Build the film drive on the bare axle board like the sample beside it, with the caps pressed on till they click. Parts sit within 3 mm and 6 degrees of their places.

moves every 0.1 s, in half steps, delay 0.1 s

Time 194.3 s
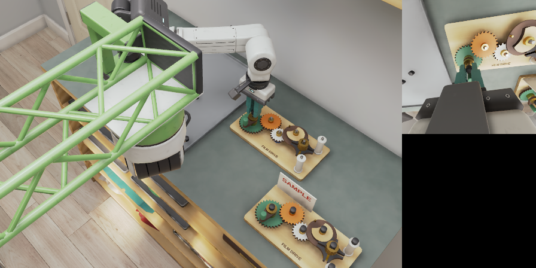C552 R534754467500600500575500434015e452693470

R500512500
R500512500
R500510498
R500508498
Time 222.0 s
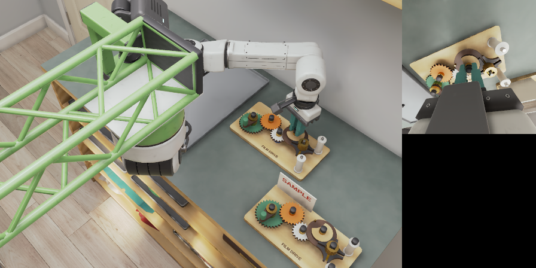C552 R565755450500600500555500417015e485700469

hold
hold
hold
hold
R498500500500500500512
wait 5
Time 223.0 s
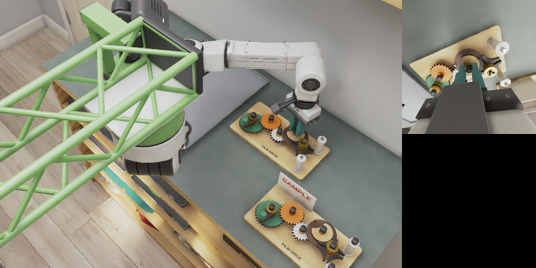C552 R565755450500600500555500417027e485700469

R500496500
R500482500
R498468502
R486460512
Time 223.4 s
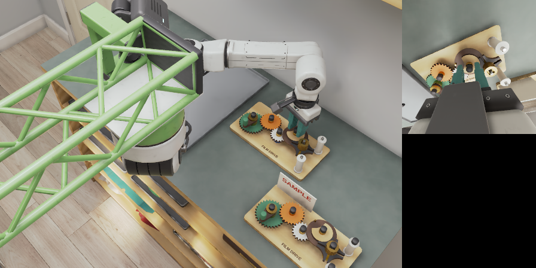C552 R565753450500600500555500417027e485699470

R470460528500498500500
R447476547500496500500
R427494562500494500500e420494507
R417508571500494500500e407496503
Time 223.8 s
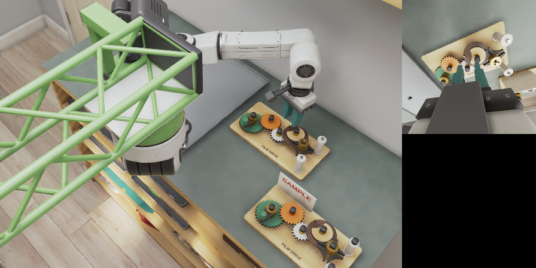C552 R557747458500600500557500418027e474697472

R417512573500494500500
R417514573500494502500
R417514573500494502500
R417512573500494500500e423498487
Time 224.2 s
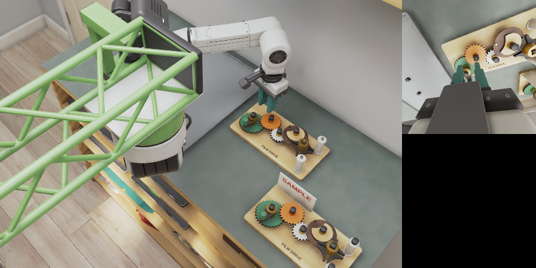C552 R540750473500600500560500420027e456697470

R417512573500494500500
R417512573502494500500
R417514573
R417514573500494500500e446494482
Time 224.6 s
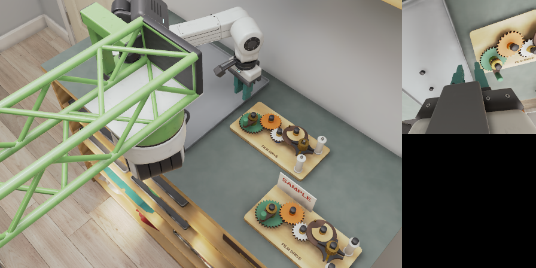C552 R520753490500600500564500423027e441698466

R417514573500494500500
R415512573500494500500
R417514571500494500500
R422516568502494500500
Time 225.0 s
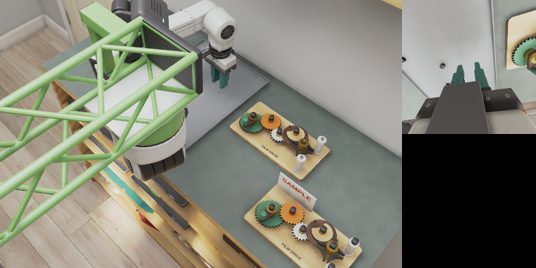C552 R505755503500600499567499425027e432697463

R431522561502496500500e481500491
R454524542
R477522521500498500500
R493514507
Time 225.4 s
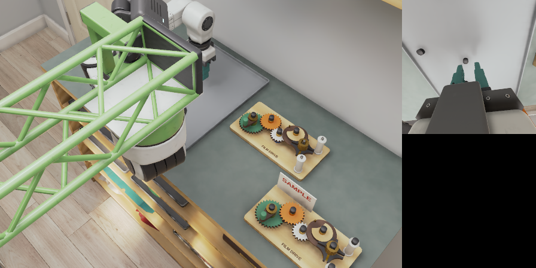C552 R493760514500600500568500427027e429698461

hold
hold
hold
hold
R500508498
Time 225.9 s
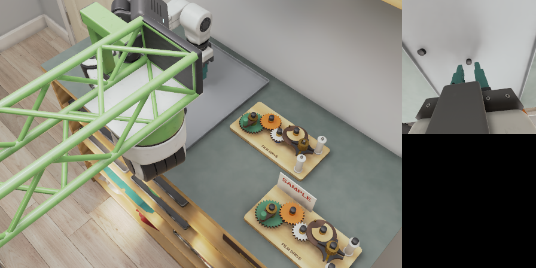C552 R492761515500600500569500427027e429699461

R500518500
R500532500
R500540500
R500536500
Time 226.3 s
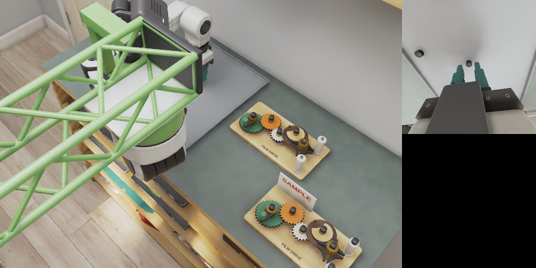C552 R492767515500600500569500427027e430702460

R500524500
R500510500
hold
hold
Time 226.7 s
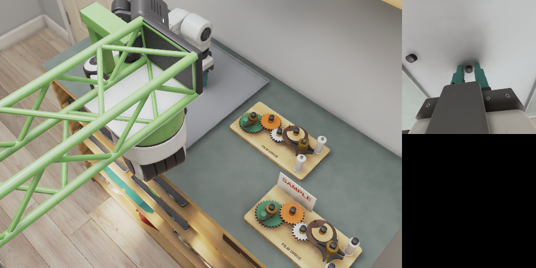C552 R492770515500600500569500427027e431704460

hold
hold
R500500500500500500473
hold
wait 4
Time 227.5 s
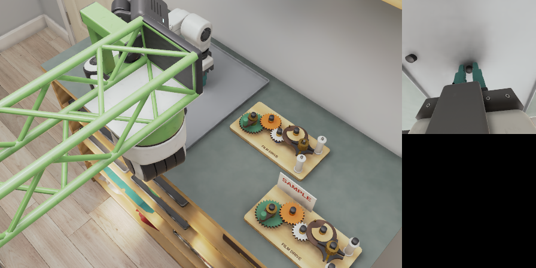C552 R492771515500600500569500427015e431704460

hold
hold
R500492498
R503480496
R512460488e495476505
